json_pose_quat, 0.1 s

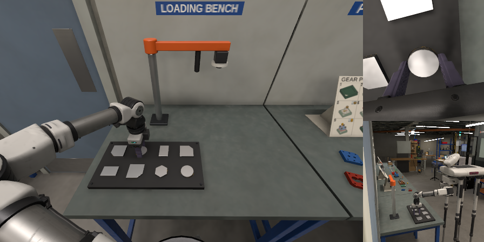R 684 180 889, -1 3 -100, 100 0 -1, 50. Base. Head 0 39. Camera 255 0 1400, 78 0 -63, 0 -100 0
{"arm": {"position": [0.684, 0.180, 0.889], "rotation": [0.015, -0.708, -0.706, -0.007], "gripper": 0.050}, "base": [0.000, 0.000, 0.000], "head": [0.001, 0.679]}

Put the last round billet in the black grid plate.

{"arm": {"position": [0.684, 0.179, 0.888], "gripper": 0.064}, "head": [0.003, 0.677]}
